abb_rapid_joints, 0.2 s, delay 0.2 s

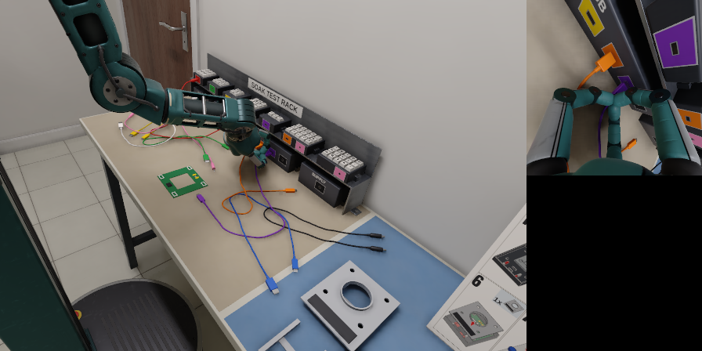R joints 15 6 70 40 -70 19, 520 -27 31, 70 -2 -71, 35 -86 37, 0, tips 0 -9 136, 5 3 135, -9 5 136. Torso joints 820. Base. Camera -30 -603 554, 56 57 -60, 76 -64 9
MoveAbsJ [15.5,5.8,69.9,40.2,-69.8,18.8], vmax, fine, tool0;
g_MoveTo 0.4;
Set_thumb [0.0,-9.2,136.2];
Set_index [5.4,3.1,134.9];
Set_middle [-8.7,5.1,136.4];
Set_torso [819.9];
Set_base [0.0,0.0,0.0];

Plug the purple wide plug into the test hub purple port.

MoveAbsJ [14.6,9.7,65.0,40.5,-68.1,18.5], vmax, fine, tool0;
g_MoveTo 0.0;
Set_thumb [0.0,-1.1,131.3];
Set_index [-2.6,-1.9,129.0];
Set_middle [1.3,-1.0,128.4];
